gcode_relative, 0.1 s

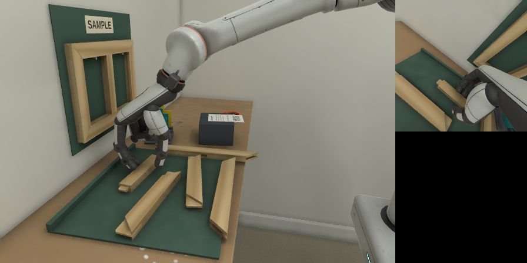R 701 112 845, -11 -1 -99, 99 13 -11, 41, tips 21 35 176, 34 98 178, 9 97 178, -14 57 94, -30 55 85. Base. Camera 399 649 1148, 29 -89 -35, -95 -31 2

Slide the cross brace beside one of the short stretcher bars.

G91 G1 X-7.2 Y-1.0 Z0.0 A0.0 B0.0 C0.0 S40.2
